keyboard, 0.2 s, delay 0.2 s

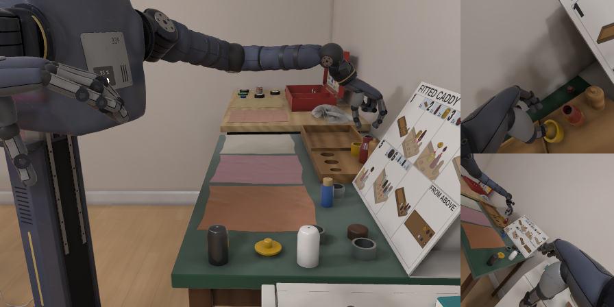R -182 118 445, 43 87 24, 75 -50 43, 96, tips 15 -12 123, 21 106 124, 4 106 125, -13 107 122, -28 104 102. L 390 274 1159, 3 100 0, -100 3 6, 31, tips 15 -24 125, 24 -70 125, 6 -70 125, -10 -40 66, -21 -39 59. Base. Camera 1150, -1 29 96, 100 3 0

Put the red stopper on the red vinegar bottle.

L> d9 r3 s17 l1 x11 thumb 0 -3 -1 index -1 2 0 middle 0 2 0 ring 0 0 -1 little 0 0 -1
